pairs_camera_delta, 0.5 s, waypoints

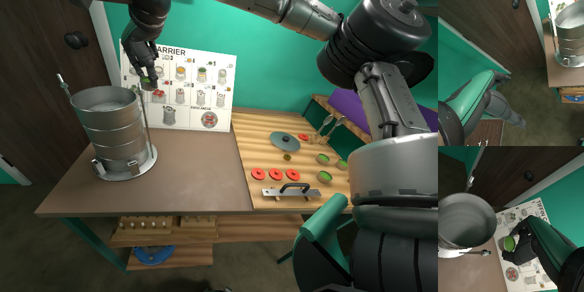R -183 -172 401, -1 66 75, -73 -52 44, 23, tips 15 20 125, 15 71 125, 6 45 63, -10 43 56, -22 42 51. L -416 26 103, -15 74 65, 56 61 -57, 96, tips 15 12 123, 21 -106 124, 4 -106 125, -13 -107 122, -28 -104 102. Base. Head -35 29. Camera 394, 15 -74 -66

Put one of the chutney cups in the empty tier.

R: position x=-50 y=+21 z=-39 rotation rx=+0.5 ry=-0.3 rz=-0.2 grip=-16 thumb thumb_x=+1 thumb_y=+12 thumb_z=-2 index index_x=+2 index_y=-11 index_z=-2 middle middle_x=+0 middle_y=-1 middle_z=+0 ring ring_x=+0 ring_y=-1 ring_z=+0 little little_x=+1 little_y=+0 little_z=+0 | L: position x=+0 y=+0 z=+0 rotation rx=+0.0 ry=+0.0 rz=+0.0 | base forward=+0 left=+0 turn_left=+0.0 | head pan=+0.1 tilt=+0.0
